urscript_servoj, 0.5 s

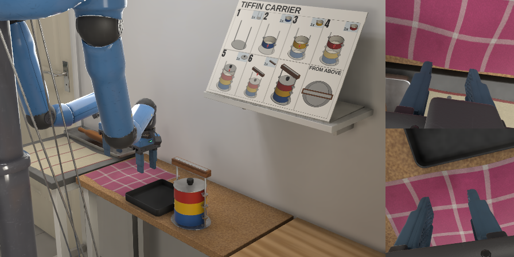R joints -34 16 77 0 -93 -51, 455 35 70, 0 0 -100, -100 9 0, 46. L joints 4 6 90 0 -96 -99, 472 245 71, 0 0 -100, -100 9 0, 46. Torso joints 772. Base. Camera -792 -1335 876, 69 64 -34, 68 -74 0
servoj([-0.5889, 0.2718, 1.3409, 0.0013, -1.6171, -0.8954]) # right
rq_move(130) # right
servoj([0.0750, 0.1037, 1.5675, -0.0006, -1.6754, -1.7317]) # left
rq_move(130) # left
set_torso([0.772])
set_base([0.000, 0.000, 0.0000])

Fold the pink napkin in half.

servoj([-0.5994, 0.3075, 1.0983, 0.0027, -1.4039, -0.8943]) # right
servoj([0.0607, 0.1138, 1.3602, 0.0000, -1.4764, -1.7104]) # left
set_base([0.000, 0.000, -0.0003])
